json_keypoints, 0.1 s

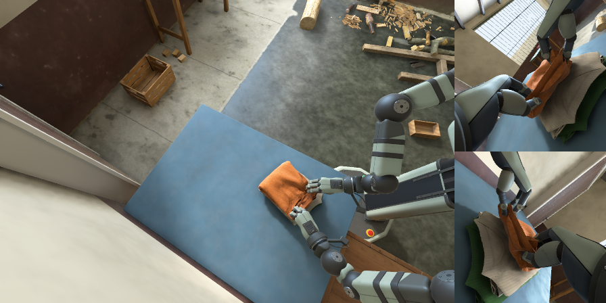R 489 115 902, 44 1 -90, 90 4 44, 3, tips 14 37 103, 17 54 106, 3 52 106, -10 46 103. L 548 208 907, 23 -37 -90, -49 76 -43, 0, tips 19 -36 103, 18 -49 107, 7 -45 105, -10 -39 103. Base. Camera 760 321 1748, 9 -37 -93, -99 -13 -5
{"right": {"points": [436.1, 113.7, 1010.1, 478.4, 114.9, 897.2, 499.3, 115.7, 907.4], "thumb": [14.2, 36.7, 102.9], "index": [17.4, 53.6, 105.9], "middle": [3.2, 51.5, 105.7], "ring": [-10.3, 45.6, 102.5]}, "left": {"points": [520.3, 252.0, 1015.6, 543.2, 215.6, 903.2, 552.9, 200.4, 911.8], "thumb": [19.5, -36.1, 102.8], "index": [18.4, -49.4, 106.7], "middle": [7.4, -45.4, 105.3], "ring": [-10.3, -38.8, 102.6]}, "base": [0.0, 0.0, 0.000]}

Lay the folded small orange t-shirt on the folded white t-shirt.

{"right": {"points": [436.4, 115.1, 1007.6, 477.8, 116.5, 894.5, 495.9, 117.2, 902.9], "thumb": [15.0, 49.6, 97.5], "index": [16.7, 41.0, 101.6], "middle": [3.2, 45.5, 103.1], "ring": [-10.3, 45.9, 102.3]}, "left": {"points": [520.3, 251.1, 1013.9, 541.3, 216.8, 900.4, 551.2, 201.5, 908.6], "thumb": [18.6, -68.1, 81.7], "index": [15.3, -22.3, 92.3], "middle": [4.2, -34.4, 99.1], "ring": [-10.3, -39.2, 102.5]}, "base": [0.0, -0.1, 0.000]}
